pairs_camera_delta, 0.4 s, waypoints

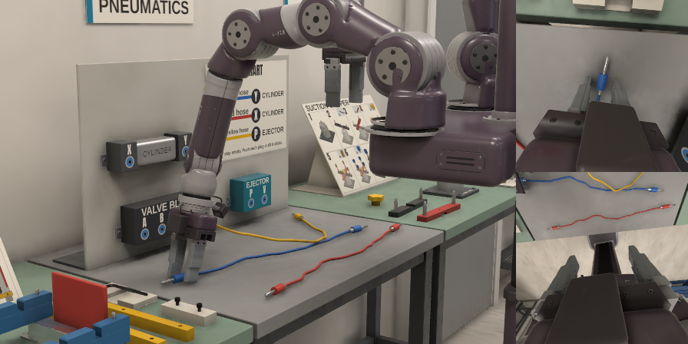R 177 -149 1593, 0 98 18, 54 -15 83, 94. L -147 199 1532, -18 98 0, -71 -13 69, 39. Base. Camera 488, 0 -98 -18

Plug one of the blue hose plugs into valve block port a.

R: position x=+0 y=+0 z=+0 | L: position x=+0 y=+1 z=-1 rotation rx=+0.1 ry=+0.0 rz=+0.0 grip=-39 | base forward=+0 left=+0 turn_left=+0.0
